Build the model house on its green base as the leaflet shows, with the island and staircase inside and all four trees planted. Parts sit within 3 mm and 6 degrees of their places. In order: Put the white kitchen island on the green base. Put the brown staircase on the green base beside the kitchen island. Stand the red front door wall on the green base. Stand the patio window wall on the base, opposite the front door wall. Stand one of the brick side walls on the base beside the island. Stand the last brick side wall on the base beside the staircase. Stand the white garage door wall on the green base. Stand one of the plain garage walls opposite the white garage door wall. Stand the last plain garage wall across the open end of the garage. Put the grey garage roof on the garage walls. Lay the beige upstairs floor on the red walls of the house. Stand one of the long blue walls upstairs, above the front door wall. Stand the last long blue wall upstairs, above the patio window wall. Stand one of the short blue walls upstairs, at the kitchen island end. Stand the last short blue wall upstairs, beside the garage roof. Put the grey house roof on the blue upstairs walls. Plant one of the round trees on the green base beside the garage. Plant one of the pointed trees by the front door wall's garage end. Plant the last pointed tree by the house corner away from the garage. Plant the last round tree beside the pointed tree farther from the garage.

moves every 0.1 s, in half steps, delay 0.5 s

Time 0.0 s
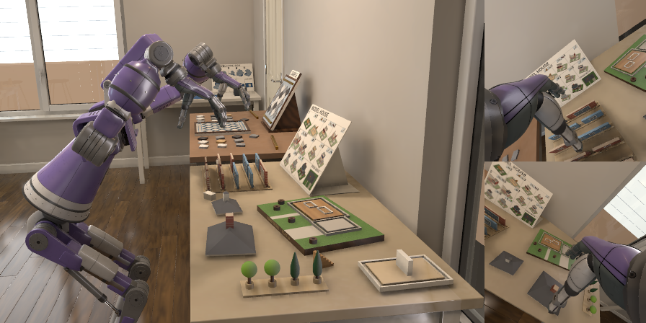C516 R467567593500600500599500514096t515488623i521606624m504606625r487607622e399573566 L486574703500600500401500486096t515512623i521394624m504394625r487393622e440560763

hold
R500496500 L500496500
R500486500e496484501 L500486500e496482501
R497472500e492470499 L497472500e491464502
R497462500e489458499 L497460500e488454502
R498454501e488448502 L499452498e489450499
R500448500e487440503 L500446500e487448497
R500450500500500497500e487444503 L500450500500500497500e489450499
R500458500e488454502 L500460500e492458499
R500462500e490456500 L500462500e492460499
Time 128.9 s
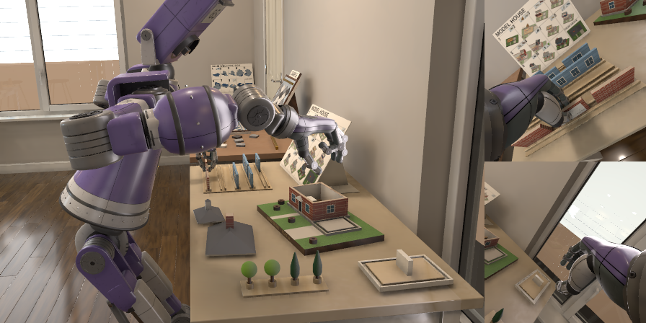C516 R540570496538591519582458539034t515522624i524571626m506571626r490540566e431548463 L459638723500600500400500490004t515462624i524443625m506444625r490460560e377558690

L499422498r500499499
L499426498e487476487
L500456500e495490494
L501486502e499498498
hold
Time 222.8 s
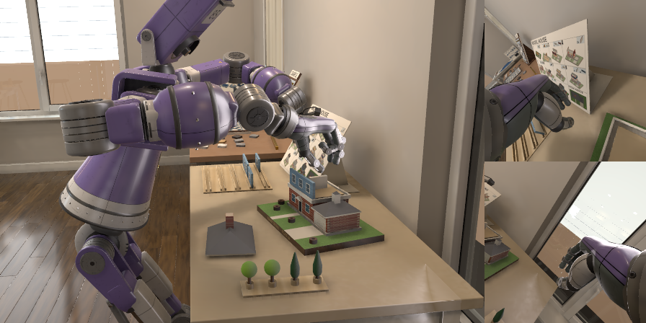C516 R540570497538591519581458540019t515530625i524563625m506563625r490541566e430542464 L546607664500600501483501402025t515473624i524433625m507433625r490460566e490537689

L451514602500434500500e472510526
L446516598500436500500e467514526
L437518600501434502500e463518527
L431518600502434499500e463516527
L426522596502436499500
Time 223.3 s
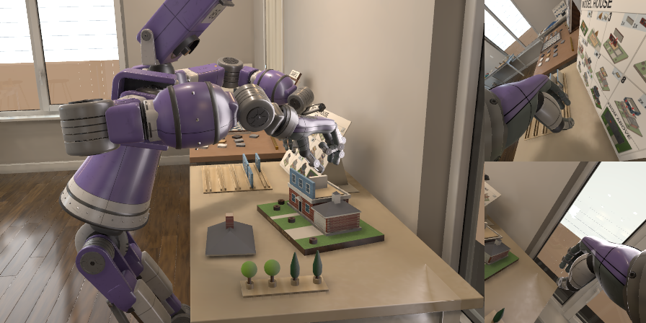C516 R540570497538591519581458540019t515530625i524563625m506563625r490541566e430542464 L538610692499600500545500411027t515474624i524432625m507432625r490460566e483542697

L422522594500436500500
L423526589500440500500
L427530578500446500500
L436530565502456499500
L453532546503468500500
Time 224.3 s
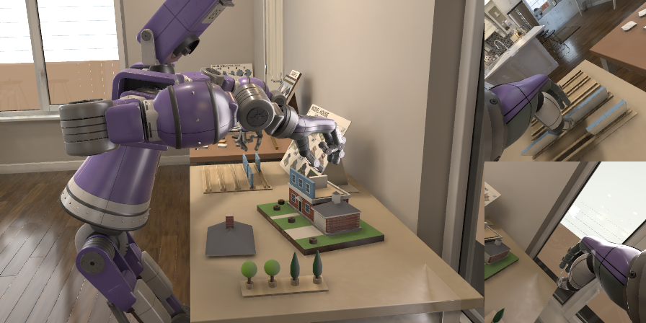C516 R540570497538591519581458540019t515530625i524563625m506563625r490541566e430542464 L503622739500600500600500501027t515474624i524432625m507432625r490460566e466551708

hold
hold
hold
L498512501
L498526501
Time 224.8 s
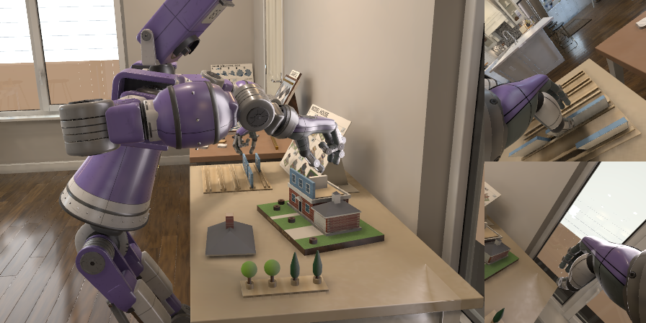C516 R540570497538591519581458540019t515530625i524563625m506563625r490541566e430542464 L499626743500600500600500510027t515474624i524432625m507432625r490460566e466554707

L500536500
L502540499
L500534500
L500522500
L500510500
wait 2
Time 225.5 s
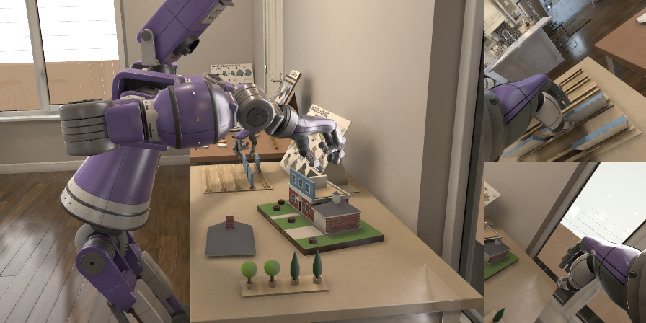C516 R540570497538591519581458540019t515530625i524563625m506563625r490541566e430542464 L499632743500600500600500510027t515474624i524432625m507432625r490460566e468558706

L500500500t500498500i500501500m500502500
Lt500496500i500503500m500505500
hold
Lt500496500i500503500m500505500
Lt500497500i500503500m500505500
Lt500497500i500503500m500505500
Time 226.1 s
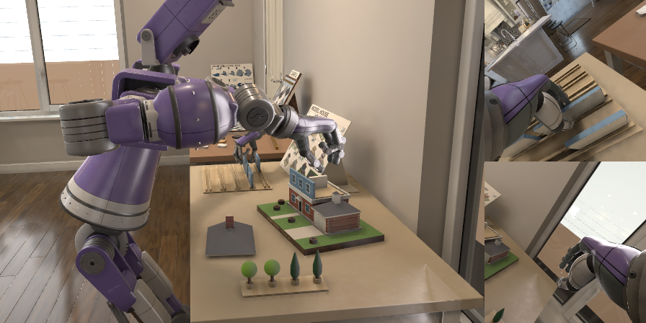C516 R540570497538591519581458540019t515530625i524563625m506563625r490541566e430542464 L499636743500600500600500510026t515474624i524432625m507433625r490460566e469559705

Lt500497500i500504500m500505500
Lt500497500
Lt500497500i500504500
Lt500497500i500504500
Lt500501500i499499500
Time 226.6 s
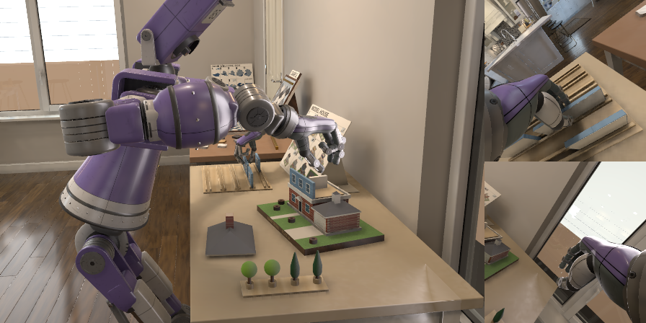C516 R540570497538591519581458540019t515530625i524563625m506563625r490541566e430542464 L499636743500600500600500510014t515468624i524437625m507441625r490460566e469559705

Lt501492497i499502499m499505498r500500498
Lt502483494i498506498m499509496r500500497
Lt502481493i499508497m499510495
Lm499511495r500500497
L500498500t501485495r500500497
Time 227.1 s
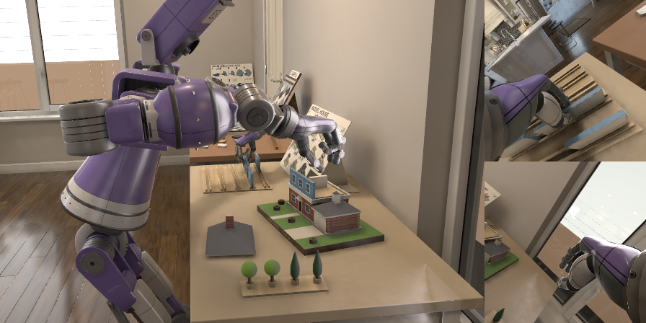C516 R540570497538591519581458540019t515530625i524563625m506563625r490541566e430542464 L499636743500600500600500510007t515465624i524442625m507443625r490460566e469559705

L500492500t501486495
L500480500t501486495i499505498m500510495r500500497
L500454500t501487496i499504499m500509496e489468512
L500432500t501488496r500499497
L500420500t500489496i499504499m499508496
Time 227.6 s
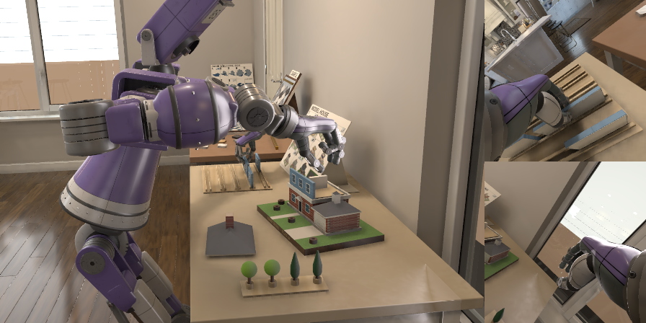C516 R540570497538591519581458540019t515530625i524563625m506563625r490541566e430542464 L499636743500600500600500510003t515462623i523444624m506444625r490460562e469559705

L500426500t500491497m499507497r500499498
L500456500t499492497i499504499r500499498
Li500503499m499506497r500499499
Lt499493498r500499499
hold
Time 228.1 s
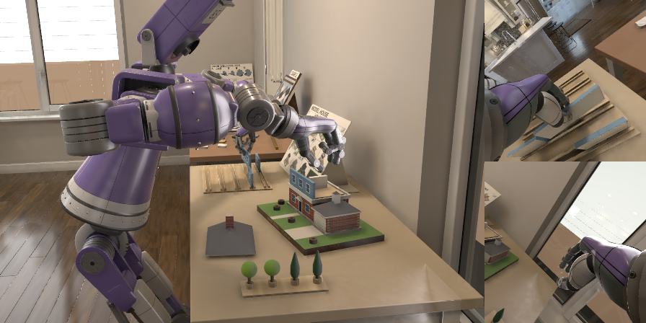C516 R540570497538591519581458540019t515530625i524563625m506563625r490541566e430542464 L499622743500600500600500510003t516462624i523443625m507445625r490459558e465551708

Li499502499m500505498r500499500
hold
hold
L510482481500514500500
L523466458500530500500
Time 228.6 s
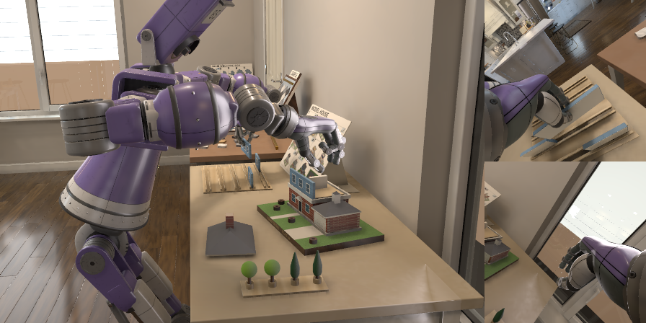C516 R540570497538591519581458540019t515530625i524563625m506563625r490541566e430542464 L499617743500600500600500510004t516463624i524443625m506445625r490457556e463549709

L538458436500546500500
L547462421498556501500t499494498
L550466413498562501500e509474495
L552470412498564501500
L552472412498564501500t499493498i500503499m499506497
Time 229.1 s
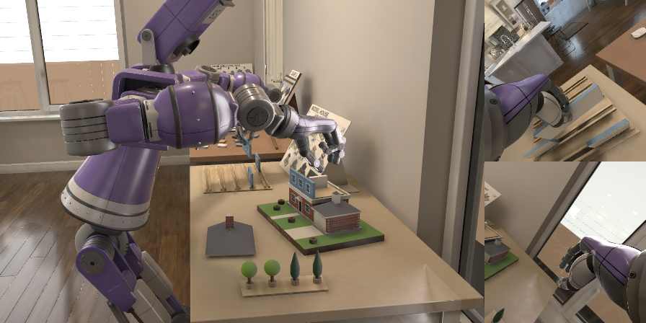C516 R540570497538591519581458540019t515530625i524563625m506563625r490541566e430542464 L501613739500600500600500498004t516463624i523443625m506445626r490457556e461547710

L551476410498564501500
L551476410497564500500
L550478413497562500500
L552480412500562500500e539478476
L552482412500564500500e543470470
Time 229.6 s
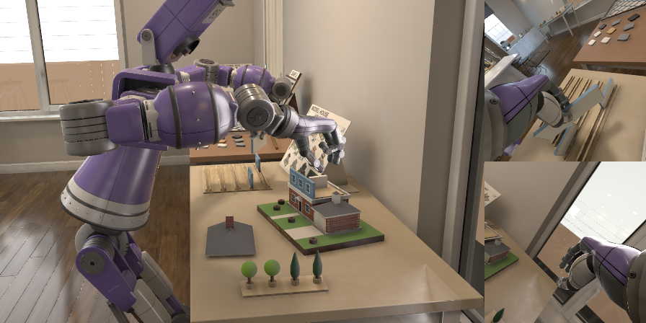C516 R540570497538591519581458540019t515530625i524563625m506563625r490541566e430542464 L515604716499600500583501444004t516463624i523443625m506445625r490457556e464542708

L550484413498564501500e540462467
L551484410498564501500
L552486412498564501500
L552488412498564501500
L550490413497564500500t498492497e532486469
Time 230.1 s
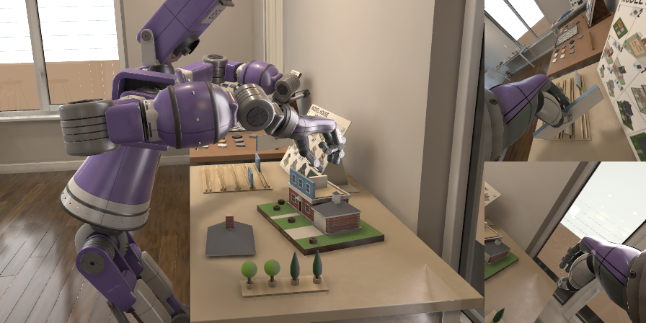C516 R540570497538591519581458540019t515530625i524563625m506563625r490541566e430542464 L527599694499600500542501409004t515463624i523443625m506445625r490457556e472538704

L551492410499564498500e532484464
L549494411500564500500e531486465
L553494410499564498500e529500469
L550506413498562501500
L550504413499564498500
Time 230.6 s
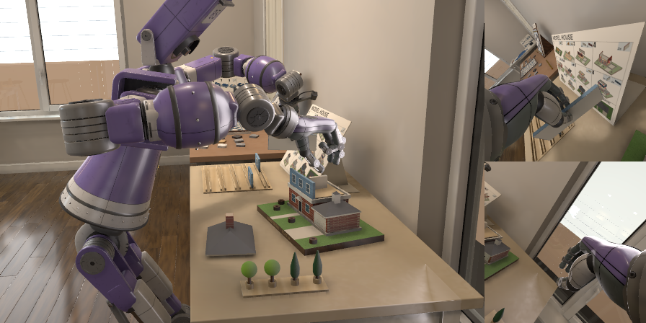C516 R540570497538591519581458540019t515530625i524563625m506563625r490541566e430542464 L543595667497600500476500403004t515463624i523443625m506445625r490457556e485531693

L550514413500564500500t499491497i499504499m500506497
L550520416500562500500
L545534425497554500500e524518470
L538544438497546500500
L524546463499530498500
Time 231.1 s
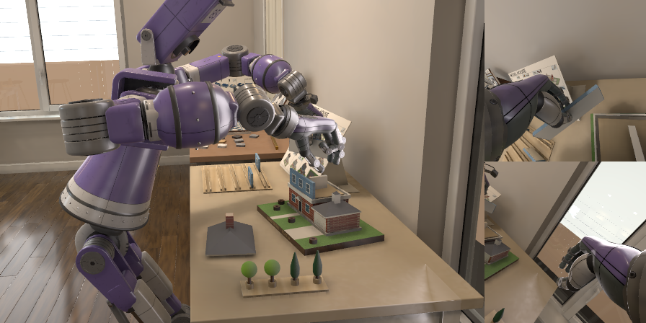C516 R540570497538591519581458540019t515530625i524563625m506563625r490541566e430542464 L555594645497600502429500430004t515463624i523443624m506445625r490457556e492530685

L512542483499514498500
L505526496t499492498i500503499
hold
hold
hold
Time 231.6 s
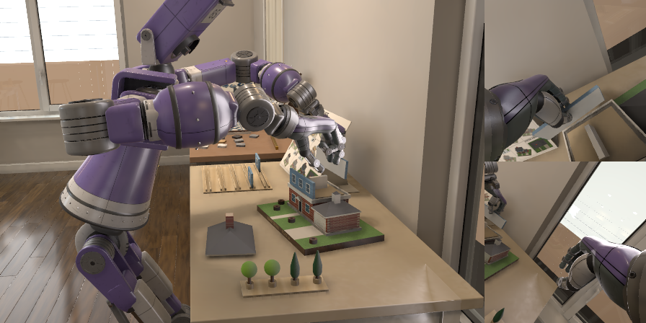C516 R540570497538591519581458540019t515530625i524563625m506563625r490541566e430542464 L567603625498600504404499473004t515463624i523443625m506445625r490457556e499534676

Lt499494498i500502499m500505498
Lm500504498
Lt498495498
hold
Lt499494498r500501501
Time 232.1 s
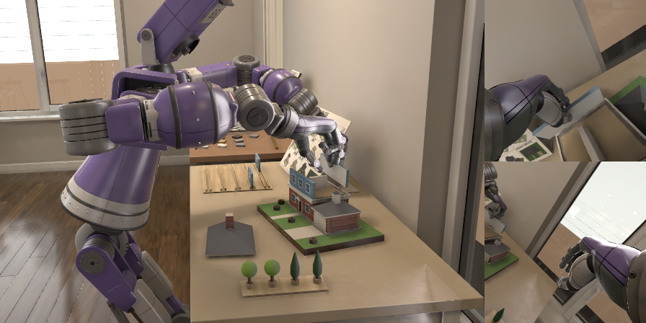C516 R540570497538591519581458540019t515530625i524563625m506563625r490541566e430542464 L568607624499600503403499477004t515464624i523444625m506445625r490457556e501538675

L503500500498498501500t499493498m500505498
L504502499500498503500t500492498
L504510499r500499499
L502518499i499502499
L500524500
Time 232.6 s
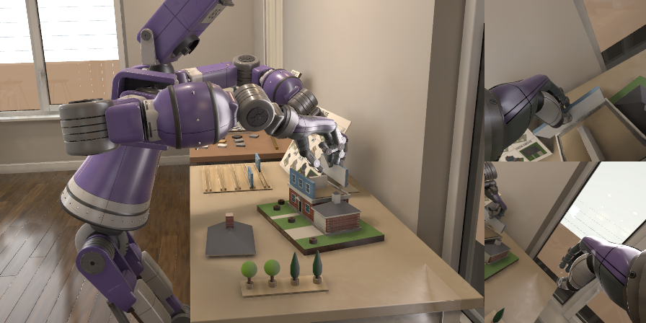C516 R540570497538591519581458540019t515530625i524563625m506563625r490541566e430542464 L568607624499600503403499476004t514464624i524444624m506445625r490457556e501538675

L500524500
L500518500t500494498i500502500
L500514500e502504499
L500508497e502498496
Lr500501501
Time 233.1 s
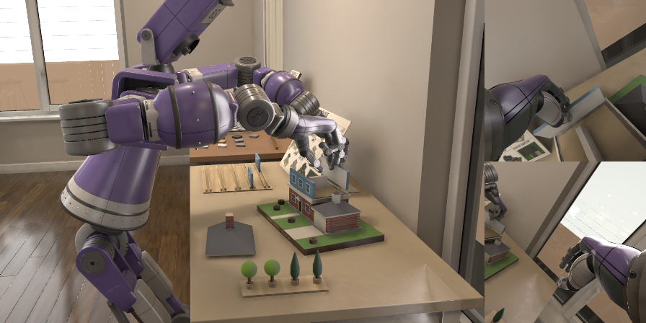C516 R540570497538591519581458540019t515530625i524563625m506563625r490541566e430542464 L569611624497600503403498476004t514464624i523443624m507445626r490457556e501540674

L502500496t500495498m499504498
L500504497498500501500i500501499
L502504499497500500500t500495499r500500501
L500506503496500498500t500493498
L497506503496500498500t500490497i499503499m500506497
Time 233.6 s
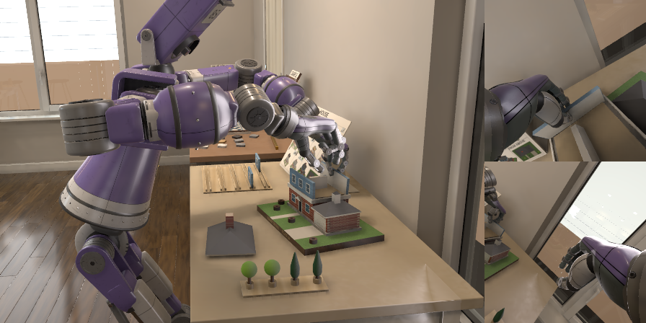C516 R540569497538591519581458540019t515530625i524563625m506563625r490541566e430542464 L569614623498600503403498476004t515464624i523444625m507445626r490457556e502541673

L498506501496500498500r500500499
L500504503497500500500
hold
L500502500
hold
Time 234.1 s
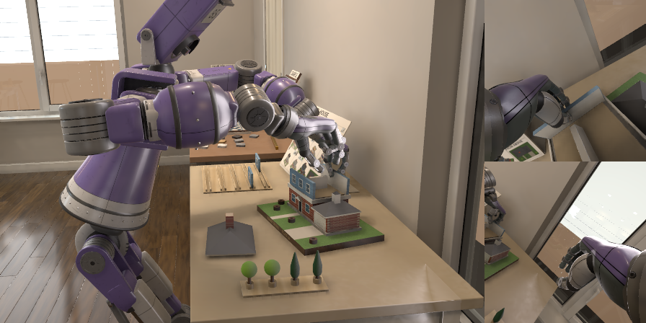C516 R540570497538591519581458540019t515530625i524563625m506563625r490541566e430542464 L569615623498600501403498476004t515464624i524443624m506445625r490457557e502542674

hold
L500502503
L498502504
hold
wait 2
Lt501491498r500499499
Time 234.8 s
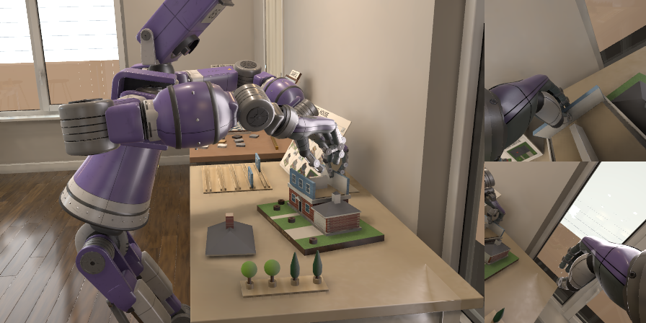C516 R540570497538591519581458540019t515530625i524563625m506563625r490541566e430542464 L569615623498600499403498476004t514464624i523444624m507446625r490457556e501543675

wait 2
L500502500t500494498i500501500m499504498
L499502498t500495498r500501501
Lt500497499i500500501m499503499r500501502
Lt500498499m500502499
Lt500499500i500500499m500501500r500499500
Lt500499500i500500499m500499500r500499498
Lt500501500i500499499
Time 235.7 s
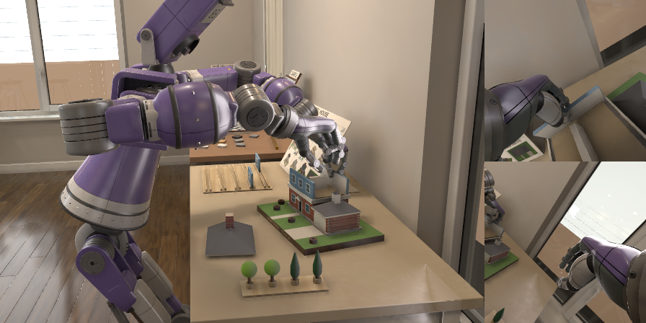C516 R540570497538591519581458540019t515530625i524563625m506563625r490541566e430542464 L568615624498600499403498476004t515464624i523444624m507446625r490456555e501543675

Lt500501500i500498500m500498500r500500499
Lt500502500i500497500m500498500
Li500498500
Li500500501m500496500r500502504
L500498500i500500501r500503506
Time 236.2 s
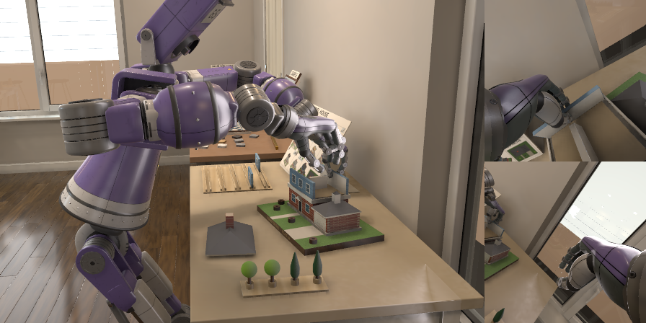C516 R540570497538591519581458540019t515530625i524563625m506563625r490541566e430542464 L568616624498600499403498476006t515465624i523443624m506445626r490457556e501543675

L500486500r500502507
L500470500i500499500r500501506
L500448500r500500504
L500436500r500500503e494460502
L500452500e496470501
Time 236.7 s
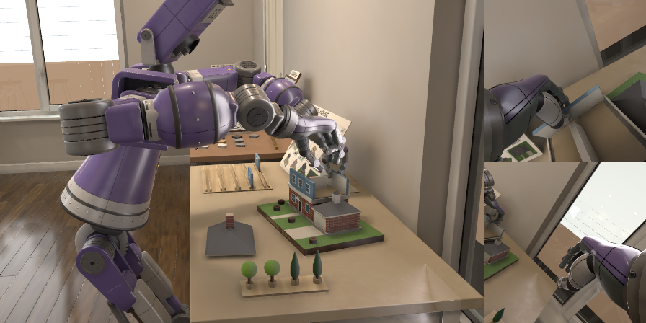C516 R540570497538591519581458540019t515530625i524563625m506563625r490541566e430542464 L568616624498600499403498476011t515467624i523440625m506442626r490457556e501543675

L500480500
L501494502
hold
L500500500
hold
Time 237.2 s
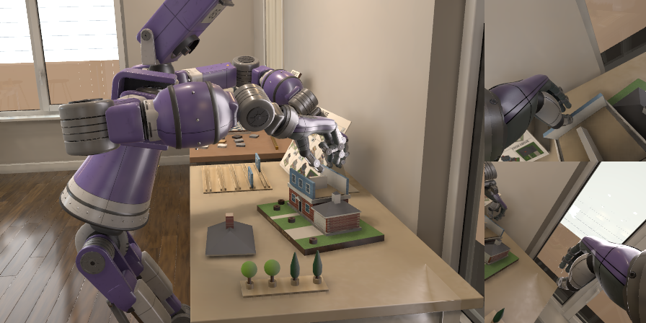C516 R540570497538591519581458540019t515530625i524563625m506563625r490541566e430542464 L568605624498600499403498476012t515467624i523440625m506439626r490459565e500537676

hold
L489490527t500501500i500499500m500499500
L476482556t500502500i500497500m500498500
L464484586500502500500e446490570
L455496603500504500500t500503500m500498500e429494581
L451502614500504500500i500498500m500498500
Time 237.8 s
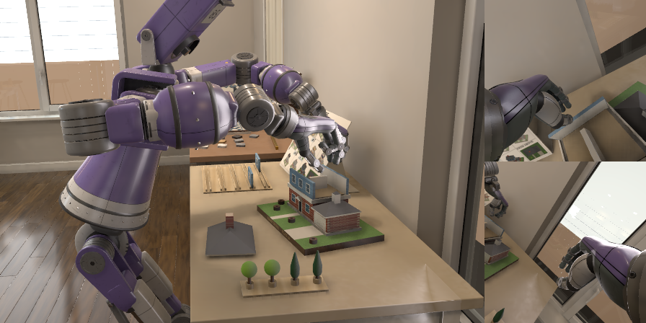C516 R540570497538591519581458540019t515530625i524563625m506563625r490541566e430542464 L568603624498600499403498476012t515467624i523440625m506439626r490459566e500536677

L450508616500504500500t500503500m500498500
L450508616500504500500i500498500m500498500
L451512614500504500500t501502500i500498500m500498500
L451514612501504502500t501502500i500497500m500497500e401516549
Re500502500 L450516616501504502500t500502500
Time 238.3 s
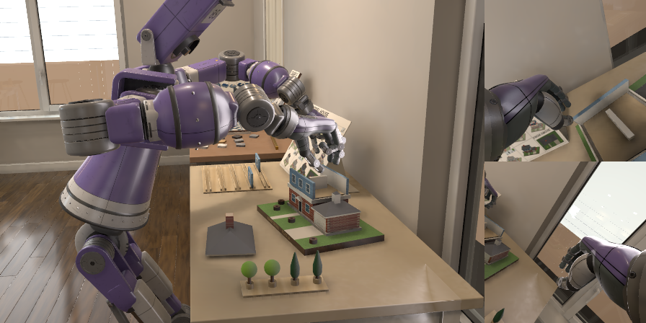C516 R540570497538591519581458540019t515530625i524563625m506563625r490541566e430542464 L558600647499600499403499478018t514470624i523436625m506436626r490459566e483535695

L451516612500504500500t500502500m500498500
L451520614
L453516613500504500500
L451522614
L453522610502504499500
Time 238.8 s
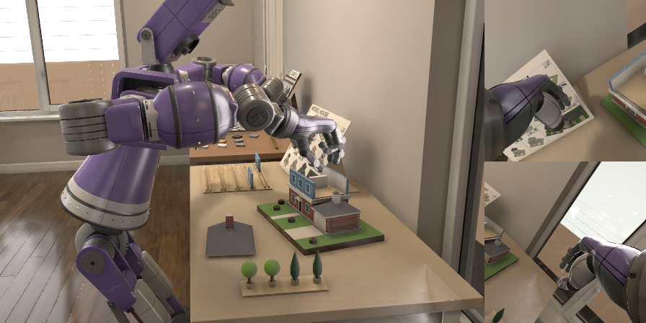C516 R540569497538590519581457540019t515530625i524563625m506563625r490541566e430542464 L546603675499600500402499481025t515473624i523433625m506433626r490459566e461540709

L451524614502504499500
L451526612
L450528613500504500500
L453530610
L453534610503504500500
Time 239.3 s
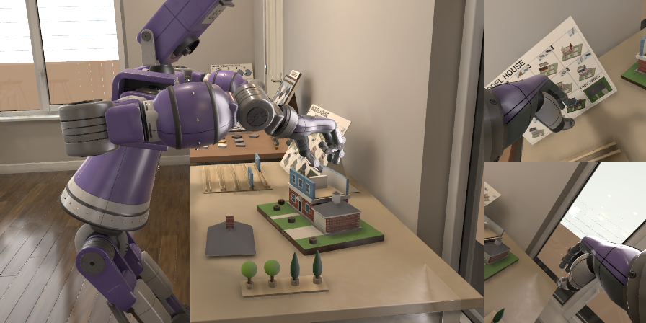C516 R540570497538591519581458540019t515530625i524563625m506563625r490541566e430542464 L531609709499600500401499485027t515474624i523432625m506432626r490459566e434549715

L459538595503504500500
L464542583
L475540559500502500500
L485534535
L494520515
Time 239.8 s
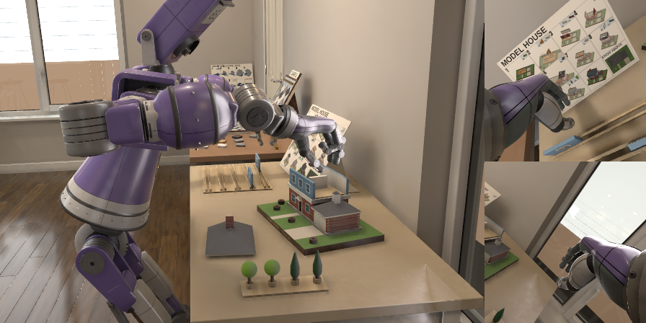C516 R540570497538591519581458540019t515530625i524563625m506563625r490541566e430542464 L518617739500600500401500488027t515474624i523432625m506432626r490459566e426551714

hold
hold
hold
hold
L499512498
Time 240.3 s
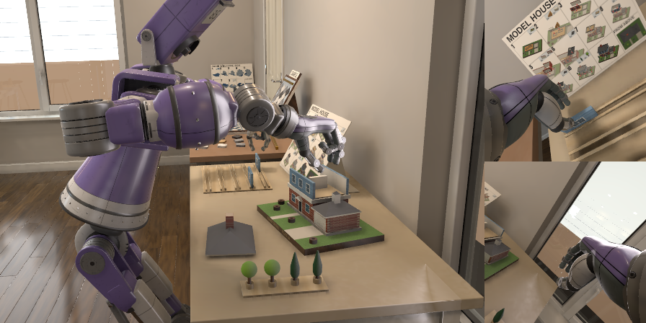C516 R540570497538591519581458540019t515530625i524563625m506563625r490541566e430542464 L512626753500600499401500490027t515474624i523432625m506432626r490459566e431551715

L497526497
L499536498
L500540500
L500534500
L500524500
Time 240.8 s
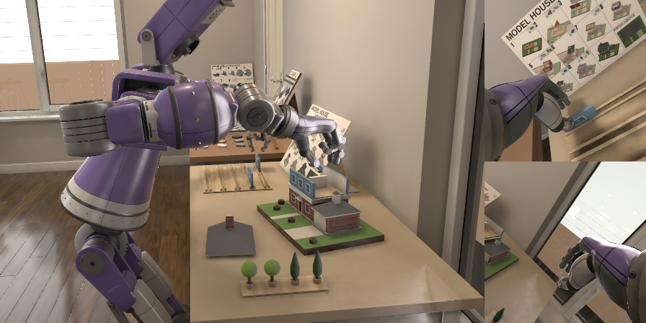C516 R540570497538591519581458540019t515530625i524563625m506563625r490541566e430542464 L512626753500600500401500490027t515474624i523432625m506432626r490459566e431551715

L500512500502500499500
hold
hold
Lt500497500i500502500m500503500
Lt500494500i500504500m500506500
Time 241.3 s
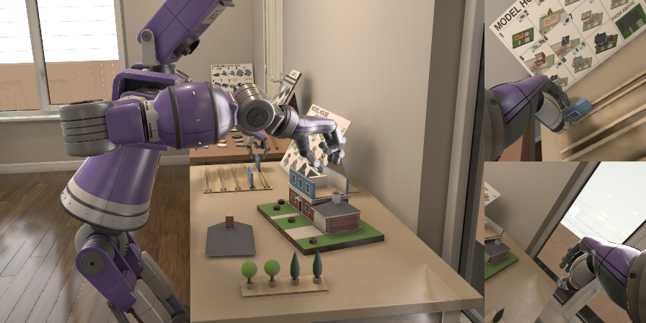C516 R540570497538591519581458540019t515530625i524563625m506563625r490541566e430542464 L511635753500600500401500490027t515474624i523432625m506432626r490459566e435552715

hold
Lt500495500i500504500m500506500
Lt500496500i500504500m500506500
Lt500496500i500504500m500506500
Lt500496500i500504500
Lt500497500i500504500
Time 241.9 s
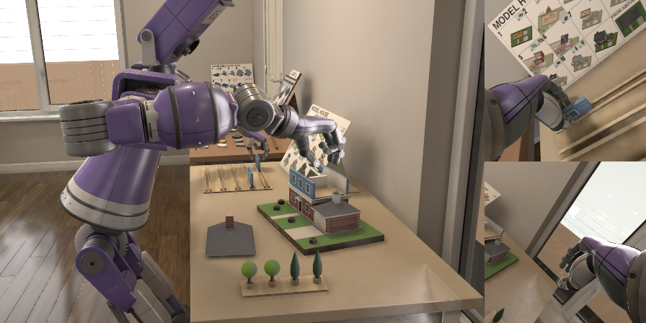C516 R540570497538591519581458540019t515530625i524563625m506563625r490541566e430542464 L511636753500600500401500490020t515471624i523435625m506436626r490459566e436552715

Lt500496499i500501500m500503499
Lt501491497i500503499m500506497r500500498
Lt501487495i499504498m499508496r500500497
Lt501490497m499507497
Lm499508497r500500497
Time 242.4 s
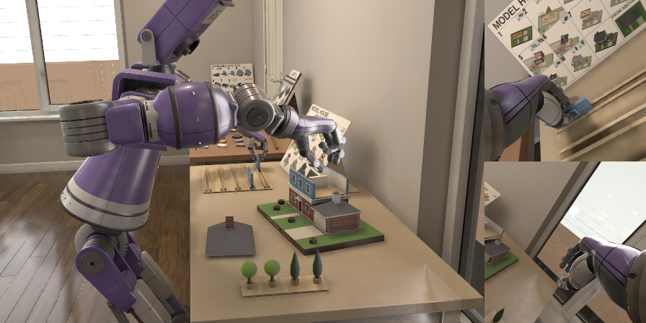C516 R540570497538591519581458540019t515530625i524563625m506563625r490541566e430542464 L511636753500600500401500490007t515465625i523441625m506443626r490459566e436552715

Li500503499r500500497
Lm500507497
L500498500t501492497i500502500r500500497
L500492500m500506498
L500480500t500493498i500501500m500505498r500499497
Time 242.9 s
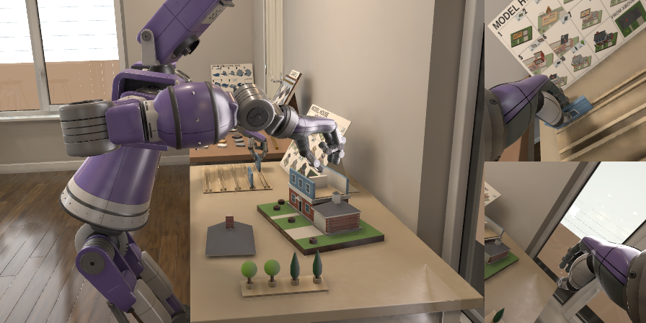C516 R540570497538591519581458540019t515530625i524563625m506563625r490541566e430542464 L511636753500600500401500490004t515462624i523443624m506444625r490459563e436552715

L499454498t500494498
L499432498r500499499
L500420500t500495499r500499500
L500428500m499504498
L500456500t499496499i500501500r500500501
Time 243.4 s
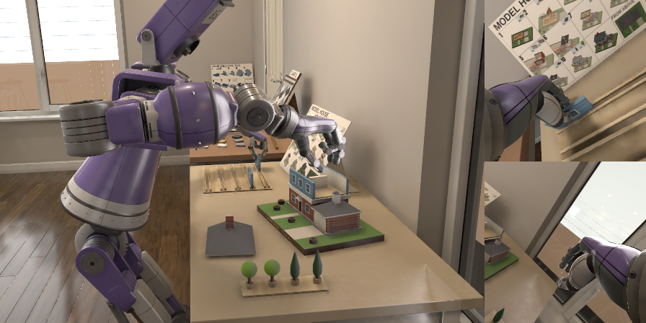C516 R540570497538591519581458540019t515530625i524563625m506563625r490541566e430542464 L512634753500600500401500490004t515463624i523443625m507444626r490459558e434552715

hold
L500498500t499496499r500500502
L500500500t499497499i500501499m500503499r500500502
Li500500499m500502499r500501502
Lt499498499r500501502
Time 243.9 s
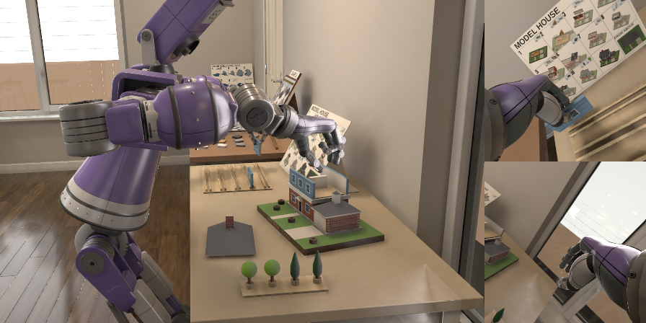C516 R540570497538591519581458540019t515530625i524563625m506563625r490541566e430542464 L511617753500600500401500490005t516463624i524442625m506445626r490458557e427550715

Lt499497499
Lt500495498i499502500m500504498
L502498496500502500500t500492498i499503500m500505498r500499498
L510492471500508500500t500492497i499504499
L519484441500514500500t500492498r500499497
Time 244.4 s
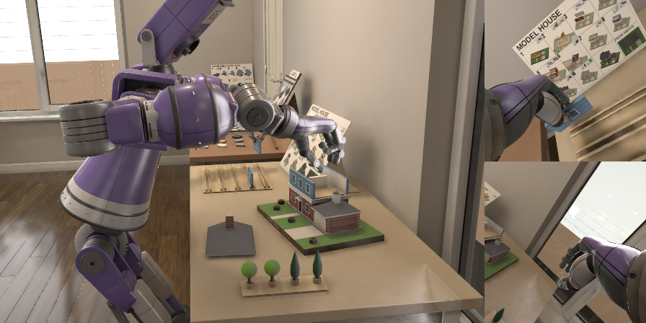C516 R540570497538591519581458540019t515530625i524563625m506563625r490541566e430542464 L511617753500600500401500490005t515464624i524442625m506445626r490459560e427550715

L527478413500520500500t500493498i500503499r500499497
L532472397500524500500i500502499
L536470386499528498500t500494498m499504498
L534470387497528500500
L536472389498528501500t500495499i500501500r500501501
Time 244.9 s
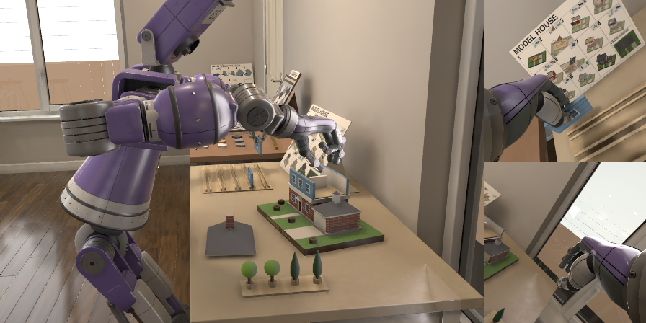C516 R540570497538591519581458540019t515530625i524563625m506563625r490541566e430542464 L513615747500600500400500496004t516463624i523443625m507445626r490458559e426550714

L536474389500528500500t500494499i500502500
L537474387499528498500t500493498
L536472386497528500500
L536474386497528500500t499496498i499501499m500503498r500500501
L536476386499528498500t499497499m500503499r500500502e561484499
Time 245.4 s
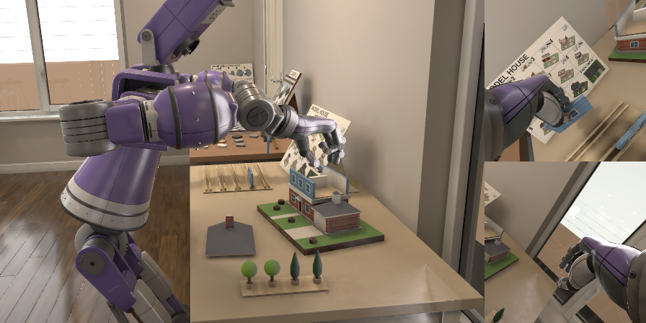C516 R540570497538591519581458540019t515530625i524563625m506563625r490541566e430542464 L523607717500600501402500521004t515463624i524442625m506445626r490457557e427549715

L536476386500528500500t499497499m500502499
L538474384500528500500t500494499i500502500m500503499
L536482386497528500500t500492498i500503500m500504498
L536482389497528500500i500503499r500500498e578480478
L536484383499528498500t500493498m500505498
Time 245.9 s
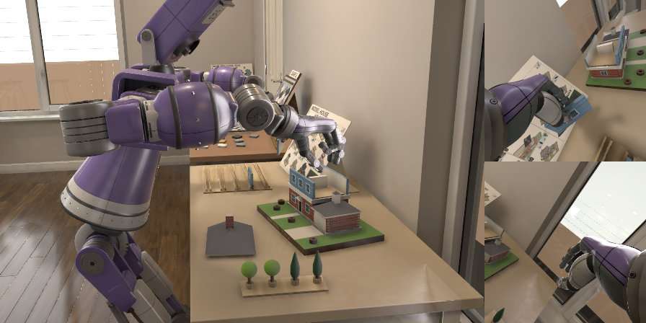C516 R540570497538591519581458540019t515530625i524563625m506563625r490541566e430542464 L533601685501600500411501546005t515464624i523442625m506445625r490458558e440547714

L536488383499528498500t500495498i500502499m500504498r500500499
L534498395499526498500t499496499i500501500r500500501
L528504410499522498500t499497499m499503499r500500502e570494459
L519514435499516498500
L512522464500508500500t500496499r500501502
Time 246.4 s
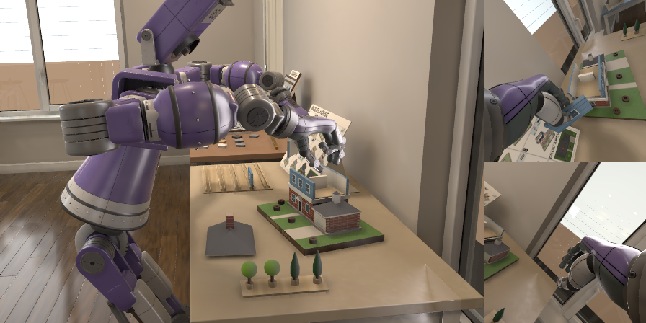C516 R540570497538591519581458540019t515530625i524563625m506563625r490541566e430542464 L542595657501600499425501566004t515463624i524443625m507445626r490458558e457543711

L505516483500504500500
L502504496t500497499r500501502
Lm500502499
hold
Lr500500501
